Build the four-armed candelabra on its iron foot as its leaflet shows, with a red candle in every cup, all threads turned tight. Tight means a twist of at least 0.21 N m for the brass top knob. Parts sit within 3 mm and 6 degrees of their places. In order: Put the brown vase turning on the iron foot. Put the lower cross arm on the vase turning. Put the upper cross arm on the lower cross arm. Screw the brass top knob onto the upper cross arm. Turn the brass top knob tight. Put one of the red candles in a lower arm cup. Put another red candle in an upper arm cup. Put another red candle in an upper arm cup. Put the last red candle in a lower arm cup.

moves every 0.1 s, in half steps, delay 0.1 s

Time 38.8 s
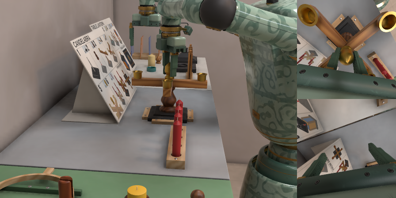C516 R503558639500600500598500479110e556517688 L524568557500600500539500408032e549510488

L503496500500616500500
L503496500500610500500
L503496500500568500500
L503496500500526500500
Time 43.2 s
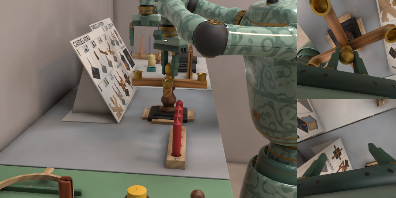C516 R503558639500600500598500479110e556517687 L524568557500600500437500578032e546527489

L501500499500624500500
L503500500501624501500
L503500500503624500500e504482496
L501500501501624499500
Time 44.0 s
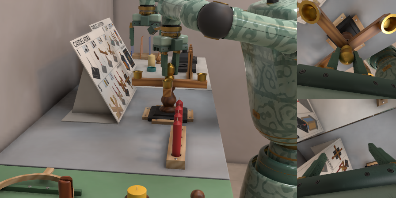C516 R504558639500600500598500479110e556517687 L524568557499600500590501543032e548515488

L503500500501624499500
L504500501501624499500e501490504
L504500501501624499500
L504500501501624499500
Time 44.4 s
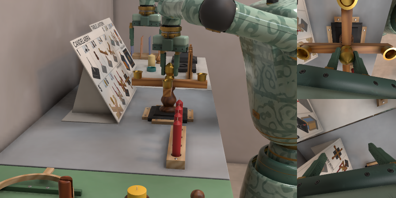C516 R503558639500600500598500479110e556517688 L524568557499600500590501456032e549512488

L504500501500624500500
L504500501500624500500
L504500501500624500500
L504500501500624500500
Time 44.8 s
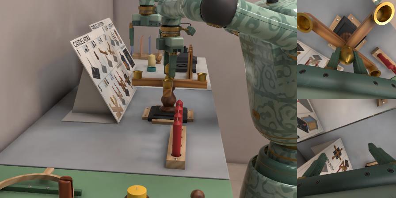C516 R503558639500600500598500479110e556517688 L524568557500600500522500402032e550508489

L503500500500616500500
L503500500500574500500
L503500500500530500500
hold
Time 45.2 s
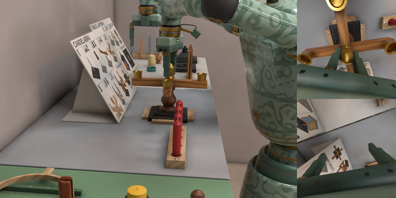C516 R503558639500600500598500479110e556517688 L524568557500600500449500414032e550506489

hold
L503498500500498500514
hold
hold
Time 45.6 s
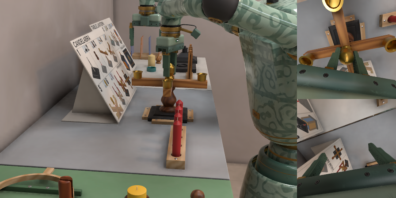C516 R503558639500600500598500479110e556517688 L524568557500600500447500415038e550506489

hold
L501500499500492500500
L500500500500450500500
L500498500500404500500e494518497
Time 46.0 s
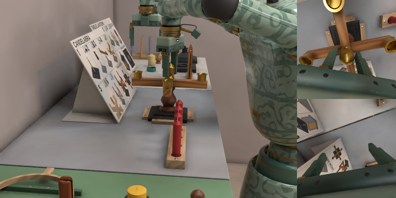C516 R503558639500600500598500479110e556517688 L524568557500600500449500414046e550506489

L501498501500380500500
L501500499500376500500
L501500499499376501500
L501500501499376501500
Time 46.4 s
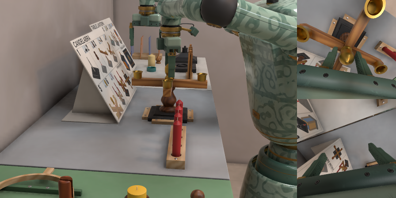C516 R503558639500600500598500479110e556517688 L524568557500600500523500403046e549509489

L501500501500378500500
L500498500500378500500
L501498499500376500500
L503500500500376500500
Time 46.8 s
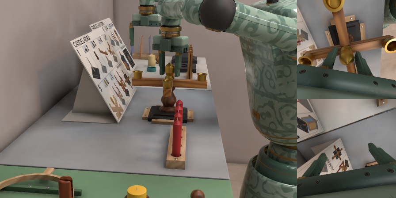C516 R503558639500600500598500479110e556517688 L524568557500600500591500457046e549512488

L503500500499376501500e494524500
L500498500499376501500
L500500500500376500500
L501500499500376500500
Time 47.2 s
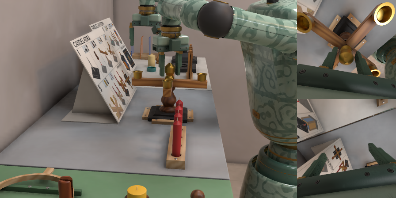C516 R503558639500600500598500479110e556516688 L524568557500600500590500544046e548516488

L503500500497378500500
L503500500497378500500
L501498501499376501500e494530503
L500498500499376501500
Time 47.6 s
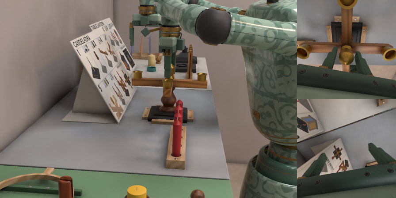C516 R503558639500600500598500479110e556516688 L524568557500600500522500598046e547520488

L501500499500376500500
L501500499500376500500
L503500500499376501500
L501500501497384500500
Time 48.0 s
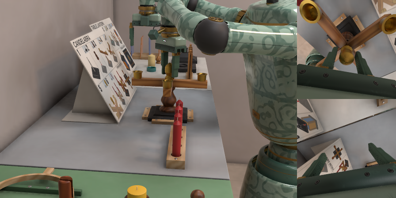C516 R503558639500600500598500479110e556517688 L524568557500600500437500578046e546527489

L501500501500426500500
L500500500500472500460
L501498499500496500460
L503498500500502500460
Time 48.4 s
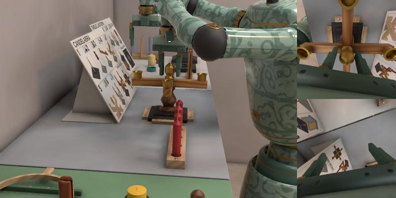C516 R503558639500600500598500479110e556517688 L524568557500600500405500532044e546530489

L503498500500502500490
L503498500500510500490
L503498500500550500490e500494500
L503498500500596500500
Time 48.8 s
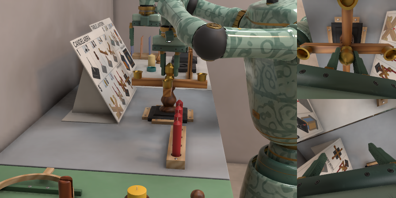C516 R503558639500600500598500479110e556517688 L524568557500600500406500535032e546530489

L503498500500618500500
L503498500500624500500
L503498500500624500500
L501498501501624499500
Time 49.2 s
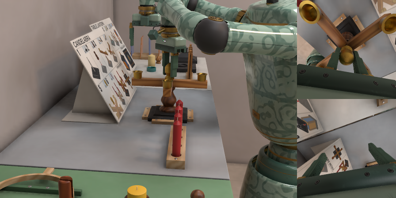C516 R503558639500600500598500479110e556517687 L524568557500600500457500590033e546525489

L501498501501624499500e504478499
L501498501501622501500
L501498501503624500500
L501498501501624499500
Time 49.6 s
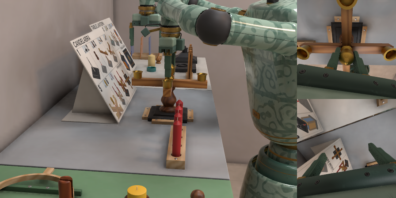C516 R503558639500600500598500479110e556516688 L524568557500600499544500590033e547519488

L501498501501624499500
L501498501501624499500
L501498501501624499500
L501498501501624499500e503488500
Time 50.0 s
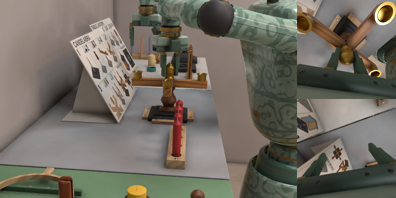C516 R504558639500600500598500479110e556516687 L524568557500600499598501522032e548514488

L501498501501624499500
L501498501501624499500
L501498501501624499500
L501498501501624499500
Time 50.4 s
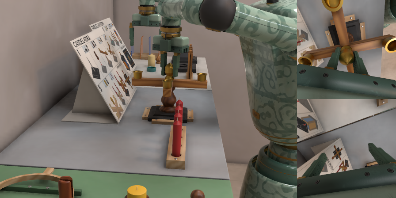C516 R503558639500600500598500479110e556517688 L524568557499600500578500438032e549511488

L501498501501624499500
L501498501500624500500
L501498501500624500500
L501498501500616500500
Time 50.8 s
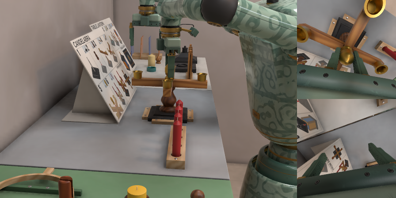C516 R503558639500600500598500479110e556517688 L524568557500600500500500400032e550508489

L501498501500574500500
hold
L501498501500504500500
hold
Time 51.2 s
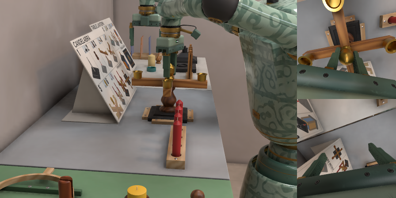C516 R503558639500600500598500479110e556517688 L524569557500600500447500415032e550506490

L501498501500500500514
hold
hold
L501498499
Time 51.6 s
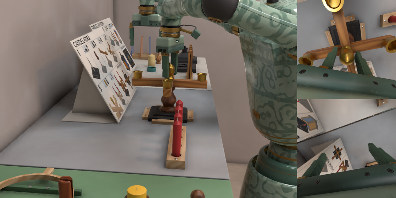C516 R504558639500600500598500479110e556517688 L524568557500600500447500415046e550506490

L501498499500490500500
L501498499500450500500
L501498499500408500500e494518497
L501500499500384500500
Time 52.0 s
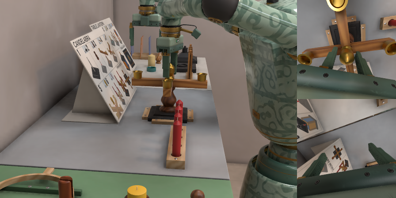C516 R504558639500600500598500479110e556517688 L524568557500600500459500409046e550506489

L501500499500380500500
L501500501499380501500
L501500501499380501500
L501498501500380500500
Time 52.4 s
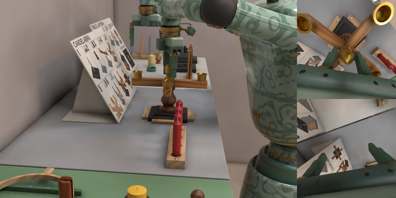C516 R503558639500600500598500479110e556516688 L524568557500600500542500409046e549510489

L501498499500380500500
L501500499499380501500
L503500500499380501500
L501498501500380500500
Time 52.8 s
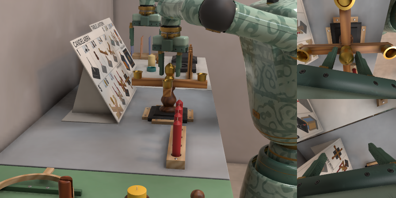C516 R503558639500600500598500479110e556516688 L524568557500600500596500474046e549512488

L501498499500380500500e494526497
L501500499499380501500
L500500500499380501500
L501498501500380500500
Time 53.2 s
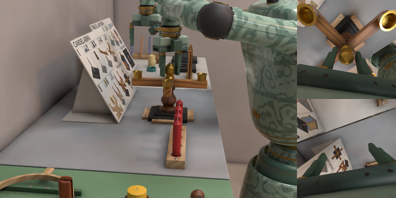C516 R503558639500600500598500479110e556517688 L524568557500600500582500557046e548517488

L503500500500380500500
L501500499499380501500
L501500501497382500500e494530506
L501498501499380499500
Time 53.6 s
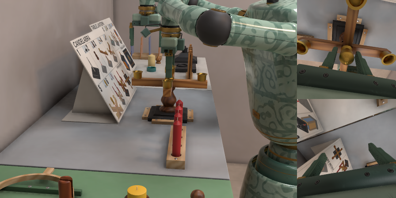C516 R503558639500600500598500479110e556516688 L524568557500600500509500600046e547521488

L501500501500380500500
L501500499499380501500
L501500499497380500500
L503500500499380499500
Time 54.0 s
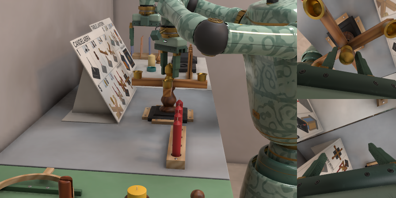C516 R503558639500600500598500479110e556517688 L524568557500600500430500571046e546527489

L501500501500388500500
L501500499499428501500
L501498499499472501460
L501498501500496500460
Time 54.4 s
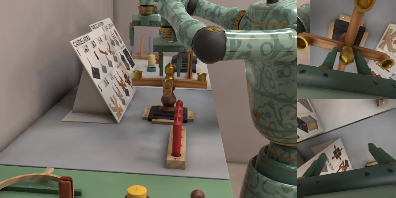C516 R503558639500600500598500479110e556517688 L524568557500600500400500505046e545532490

L501498501500502500462
hold
L503498500500510500500
L503498500500550500500
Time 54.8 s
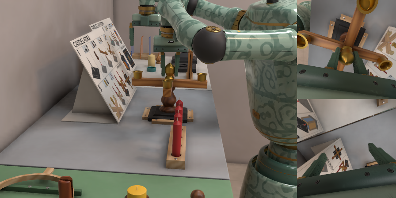C516 R503558639500600500598500479110e556517688 L524568557500600500400500503032e545532490

L503498500501596499500e501482496
L503498500501618499500
L503498500500622500500
L503498500500624500500
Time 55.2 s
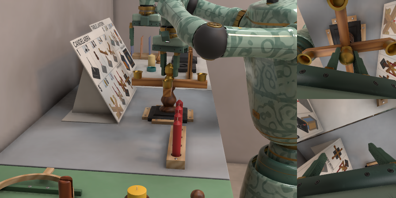C516 R503558639500600500598500479110e556517688 L524568557500600500418500557032e546528489

L503498500500626500500
L503498500500624500500
L503498500500624500500e503478500
L503498500500624500500
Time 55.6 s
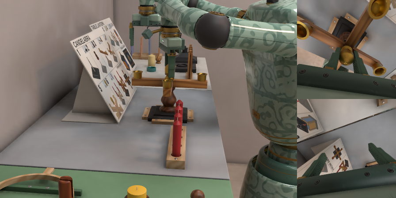C516 R503558639500600500598500479110e556517688 L524568557500600500493500600032e547522488

L503498500501626499500
L503498500501622499500
L503498500501622499500
L503498500501624499500
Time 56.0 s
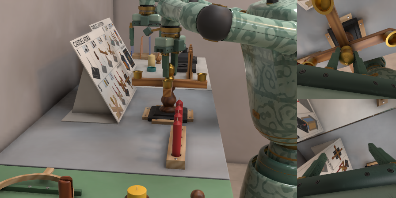C516 R503558639500600500598500479110e556517688 L524569557500600499573501568032e547517488

L503498500501624499500
L503498500501626499500
L503498500501624499500
L503498500501624499500
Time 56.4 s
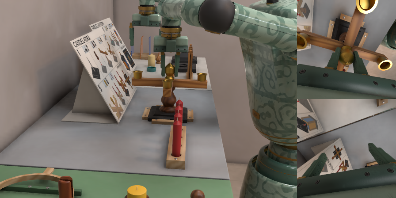C516 R503558639500600500598500479110e556517688 L524569557499600500599501485032e549512488

L503498500501626499500e501494501
L503498500501624499500
L503498500500620500500
L503498500500604500500
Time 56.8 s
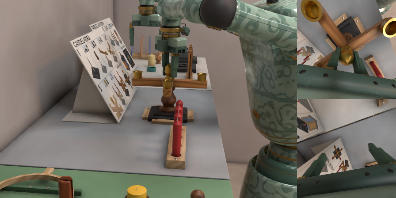C516 R503558639500600500598500479110e556516688 L524569557500600500550500413032e549510488

L503498500500586500500
L503498500500566500500
L503498500500550500500
L501498501500532500500
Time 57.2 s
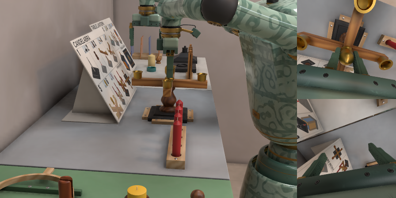C516 R503558639500600500598500479110e556516688 L524569557500600500489500401033e550508489

hold
hold
L500498500
L500498500500502500526
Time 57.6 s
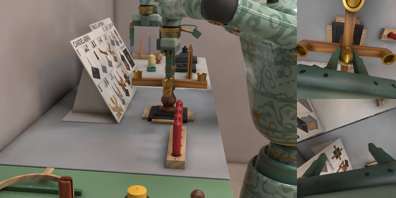C516 R503558639500600500598500479110e556516687 L524569557500600500476500403033e550507489

hold
hold
hold
L500496500
L501478501
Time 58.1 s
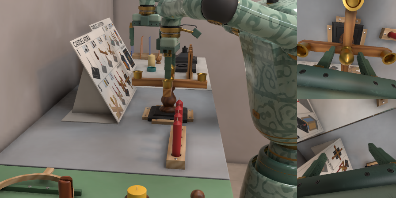C516 R504558639500600500598500479110e556516688 L524569557500600500475500403059e550507489

L503458500
L501434499500496500500
L501420496500492500500
L502418484500476500500
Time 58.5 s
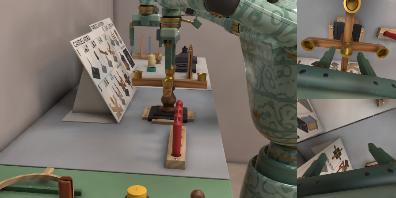C516 R503558639500600500598500479110e556516688 L524559557500600500477500403059e551503489

L503426469500458500486
L506444449500446500500
L506462432500440500500
L508488414500432500500
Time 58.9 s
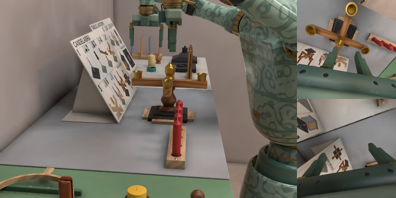C516 R503558639500600500598500479110e556516688 L525545549500600500508500400045e557495485

L507510404499426499500
L508528400499422499500
L508538405497420500500
L508550411497420500500
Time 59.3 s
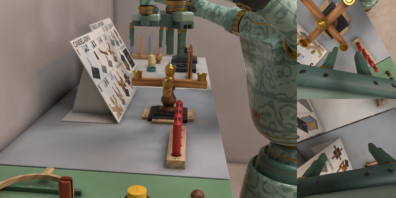C516 R503558639500600500598500479110e556517688 L526548529500600501558500419045e564497469

L508560419499422499500
L505574431500426500500
L503578446499436501500
L503568469497458500500
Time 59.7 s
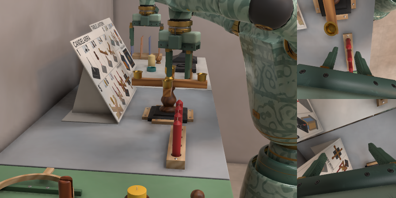C516 R503558639500600500598500479110e556517688 L527561513500600500592500461045e570506455

L504554484499478499500
L501528496500492500500
L501508499
hold
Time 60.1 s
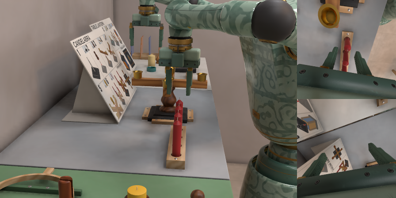C516 R503558639500600500598500479110e556517688 L527571510500600500597500476045e571513452

hold
L504520499
L506542497
L506556497
